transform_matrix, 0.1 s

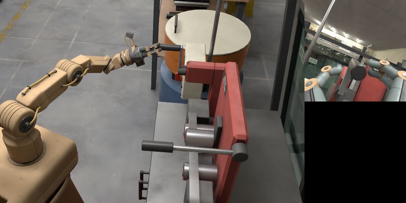R 572 -227 1183, 39 -82 42, -88 -20 43, 43, tips 0 -30 108, 10 28 109, -10 28 109. Camera -422 -660 1891, 67 31 -67, 45 -89 3
matrix: 0.266 -0.880 0.393 0.572 0.535 -0.204 -0.820 -0.227 0.802 0.429 0.417 1.183; gripper: 0.043; thumb: 0.000 -0.030 0.108; index: 0.010 0.028 0.109; middle: -0.010 0.028 0.109

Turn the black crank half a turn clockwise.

matrix: 0.263 -0.879 0.397 0.574 0.536 -0.209 -0.818 -0.230 0.802 0.428 0.417 1.184; thumb: 0.000 -0.029 0.108
